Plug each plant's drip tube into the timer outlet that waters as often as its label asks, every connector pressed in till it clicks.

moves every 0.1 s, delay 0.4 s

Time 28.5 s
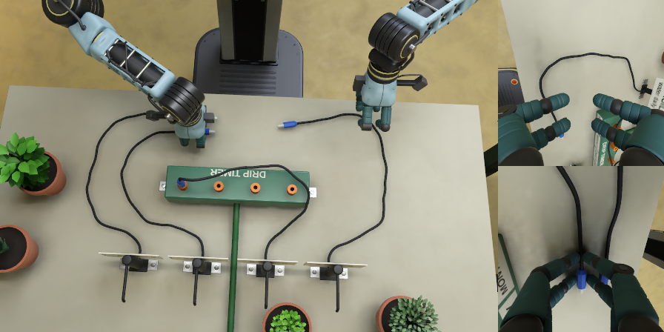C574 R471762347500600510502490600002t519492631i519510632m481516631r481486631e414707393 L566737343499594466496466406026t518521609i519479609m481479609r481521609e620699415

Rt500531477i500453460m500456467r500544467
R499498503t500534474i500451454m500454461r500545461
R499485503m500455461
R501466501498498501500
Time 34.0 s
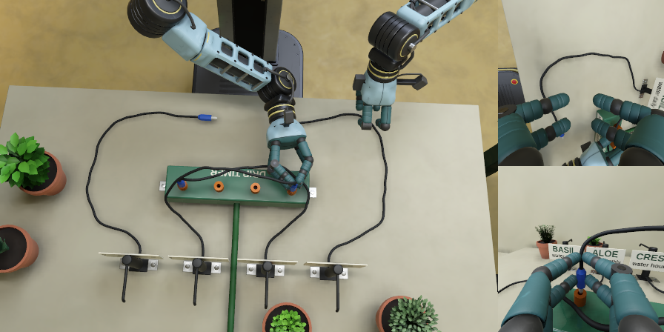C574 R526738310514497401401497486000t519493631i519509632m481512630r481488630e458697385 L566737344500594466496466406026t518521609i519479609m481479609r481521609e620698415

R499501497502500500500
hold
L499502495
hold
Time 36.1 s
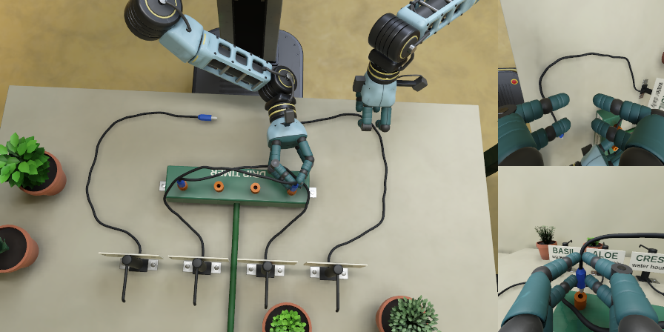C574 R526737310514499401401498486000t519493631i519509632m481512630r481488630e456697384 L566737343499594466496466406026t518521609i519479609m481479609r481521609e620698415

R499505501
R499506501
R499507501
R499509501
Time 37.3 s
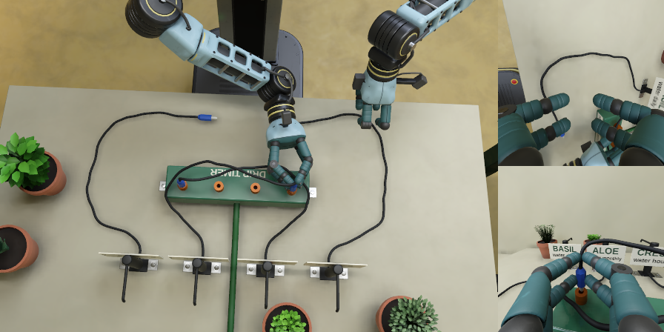C574 R525739310515500401401501485000t519493631i519509632m481512630r481488630e456699385 L566737344499594465496465406026t518521609i519479609m481479609r481521609e620698415

L499500498
hold
hold
R499503501
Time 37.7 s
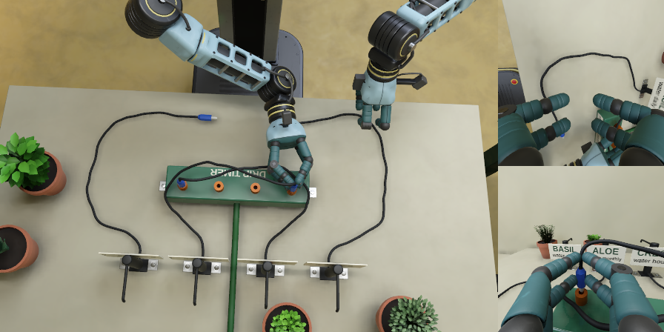C574 R526738309514501401401501486000t519493631i519509632m481512630r481488630e455698385 L566738343499594466496466406026t518521609i519479609m481479609r481521609e620698415

R499503501501499501500
R499502500
R499501500
R498501500
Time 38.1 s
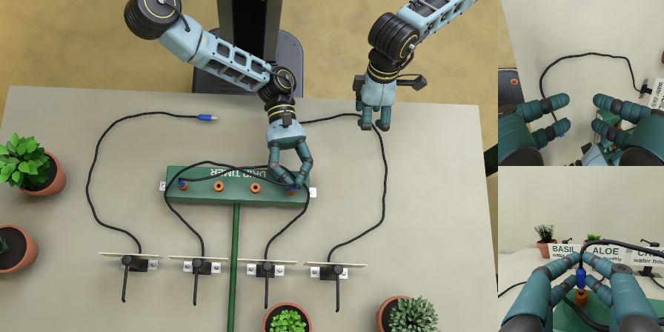C574 R526738309514501401401501486000t519493631i519509632m481512630r481488630e455698384 L566737343500594466496466406026t518521609i519479609m481479609r481521609e620698415

R498500501
R499499502
hold
R499498502
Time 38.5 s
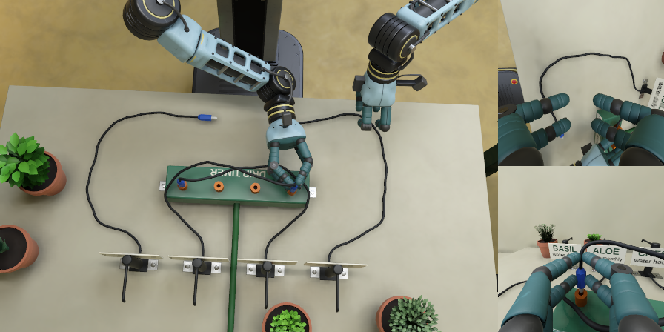C574 R526738309515502401401501485000t519493631i519509632m481512630r481488630e455697384 L566737343499594466496466406026t518521609i519479609m481479609r481521609e620698415

R500499501
R500500501
R500501501
R499502502
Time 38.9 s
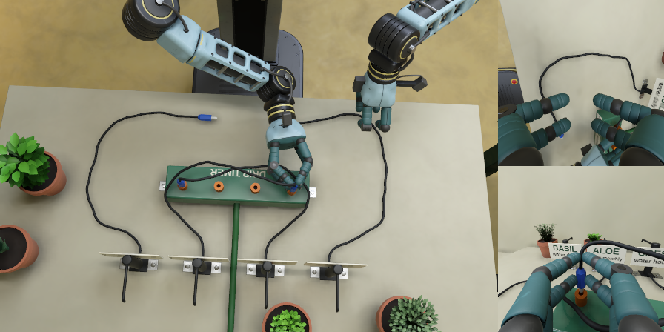C574 R525738309515502401401501485000t519493631i519509632m481512630r481488630e454697384 L566737343499594466496466406026t518521609i519479609m481479609r481521609e620698415

R499503502
R499503501
hold
R499502500
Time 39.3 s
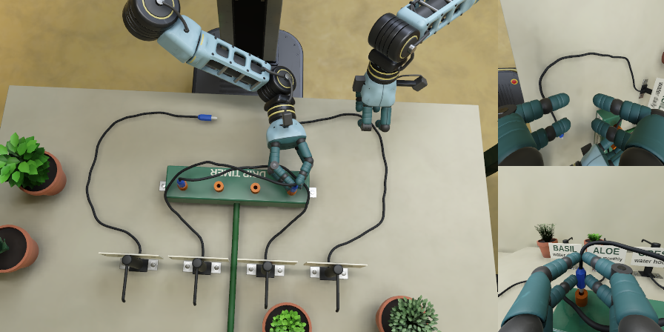C574 R526738310515502401401501485000t519493631i519509632m481512630r481488630e455697384 L566737343499594466496466406026t518521609i519479609m481479609r481521609e620698415

R500500499
R499500499
R499500499
R498499499
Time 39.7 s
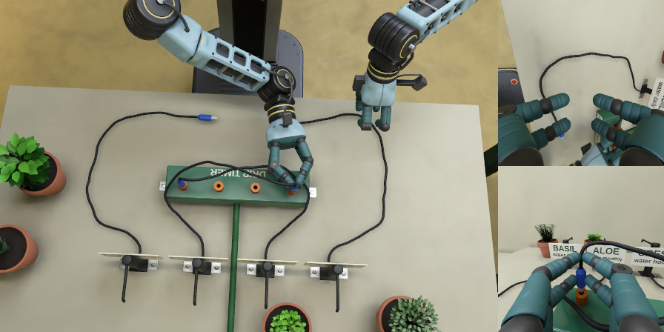C574 R526738310515501401401501485000t519493631i519509632m481512630r481488630e455698384 L566737343499594466496466406026t518521609i519479609m481479609r481521609e620698415

R497499500
hold
R496498501
R497499501
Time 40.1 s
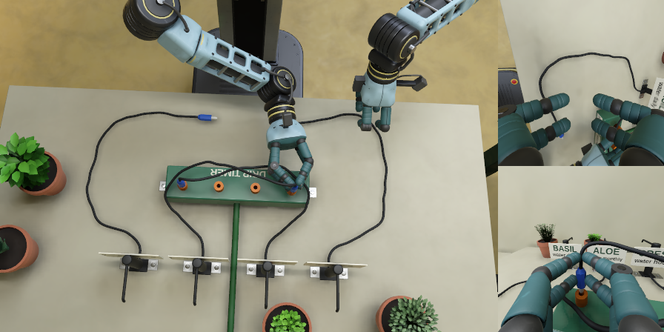C574 R526738309515502401401501485000t519493631i519509632m481512630r481488630e455697384 L566737343499594466496466406026t518521609i519479609m481479609r481521609e620698415

R498500502
R499502502
R499502502
R499503501
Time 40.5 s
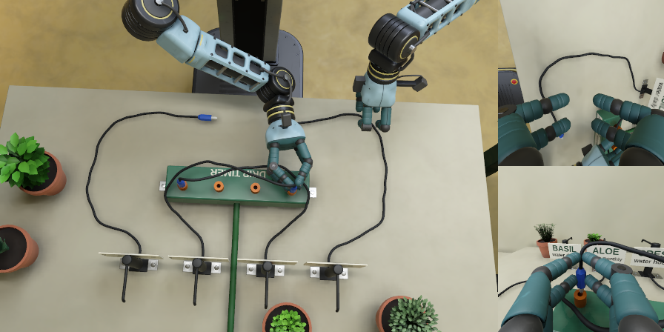C574 R525738309515502401401501485000t519493631i519509632m481512630r481488630e454697384 L566737343499594466496466406026t518521609i519479609m481479609r481521609e620698415

R499503501
R500503501
R500501502
R500501503
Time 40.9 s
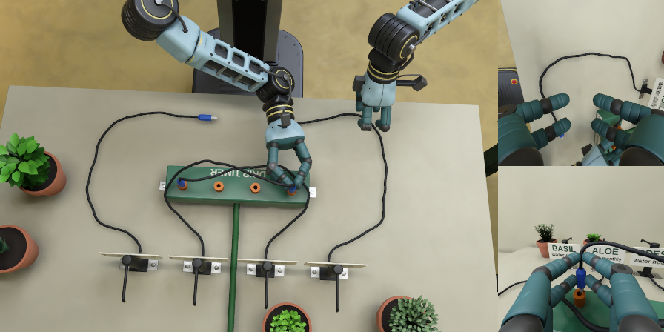C574 R525738309515502401401501485000t519493631i519509632m481512630r481488630e454697384 L566737343499594466496466406026t518521609i519479609m481479609r481521609e620698415

R499500502
R500500503
R501499503
R501499504
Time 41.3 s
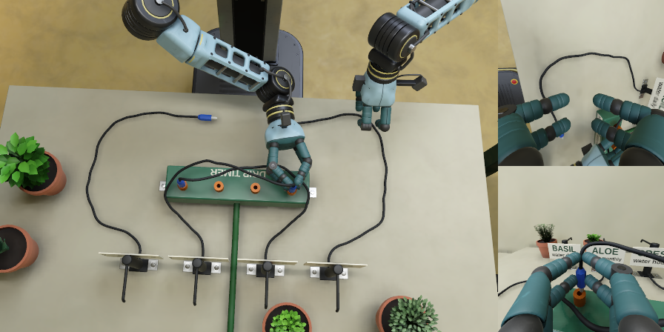C574 R525738309515502401401501485000t519493631i519509632m481512630r481488630e454697384 L566737343499594466496466406026t518521609i519479609m481479609r481521609e620698415

R501498504
R501498504
R500499502
R499501501
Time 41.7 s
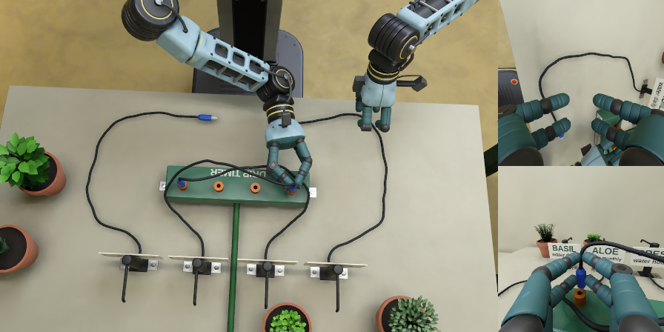C574 R525738310515502401401500485000t519493631i519509632m481512630r481488630e454697384 L566737343499594466496466406026t518521609i519479609m481479609r481521609e620698415

R499502501
R499503501
R499503501
R499503501
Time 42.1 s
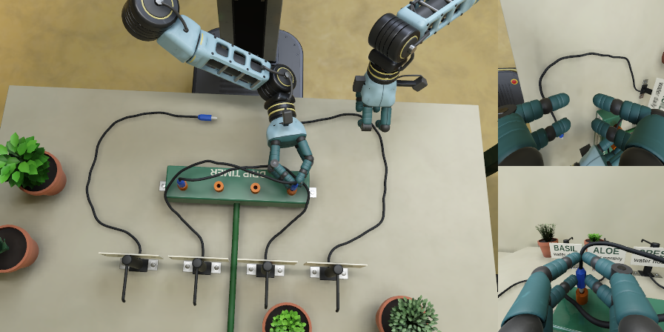C574 R526738310515502401401501485000t519493631i519509632m481512630r481488630e454697384 L566737343499594466496466406026t518521609i519479609m481479609r481521609e620698415

R499503501
R499503501
R499503501500500499500
R499504501499500499500
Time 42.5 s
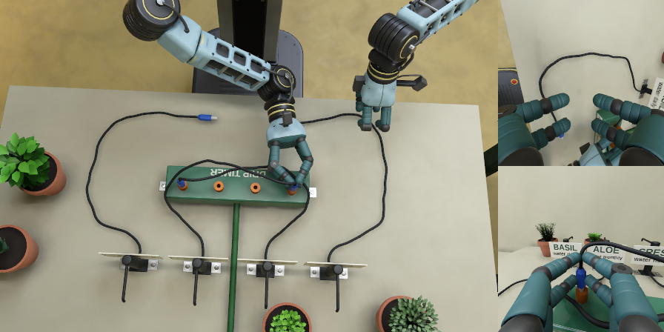C574 R526739310515502401401501485000t519493631i519509632m481512630r481488630e455698384 L566737343499594466496466406026t518521609i519479609m481479609r481521609e620698415

hold
R499504501499500500500
R499505501
R499506501499500500500
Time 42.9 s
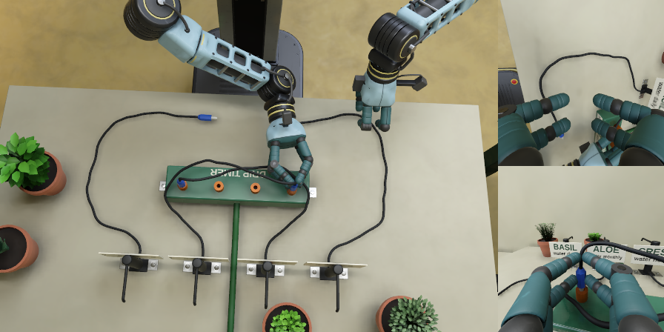C574 R526739310515501401401501485000t519493631i519509632m481512630r481488630e455699385 L566737343499594466496466406026t518521609i519479609m481479609r481521609e620698415

R499505501
R499505501499500500500
R499506501499500501500
R499507500
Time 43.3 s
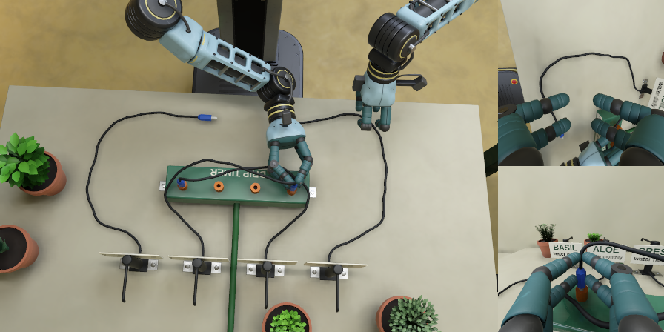C574 R526740310515500401401501485000t519493631i519509632m481512630r481488630e456699385 L566737343500594466496466406026t518521609i519479609m481479609r481521609e620698415

R499508500499500501500
R499508500
R498509500499499500500
R498509500
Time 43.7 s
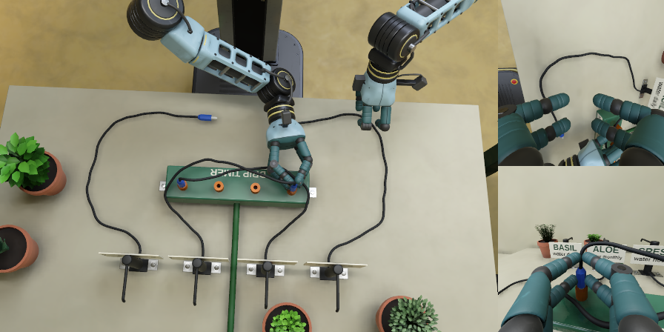C574 R526740311515498401401500485000t519493631i519509632m481512630r481488630e456700385 L566737344500594466496466406026t518521609i519479609m481479609r481521609e620698415

R498509500499499500500
R499510500
R499510500499500500500
R499510499
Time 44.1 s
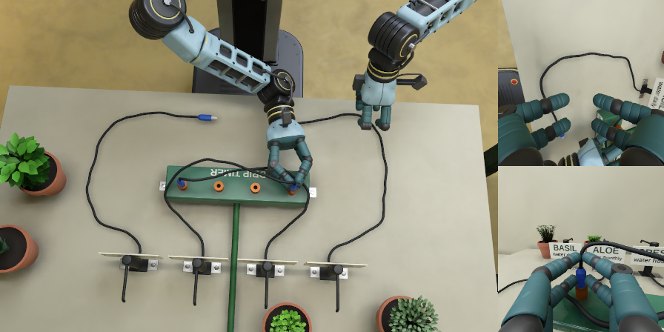C574 R526741311515495401401500485000t519493631i519509632m481512630r481488630e457701386 L566737344500594466496466406026t518521609i519479609m481479609r481521609e620698415

R499510499499500500500
R499510500499500500500
R499501498501500500500
hold
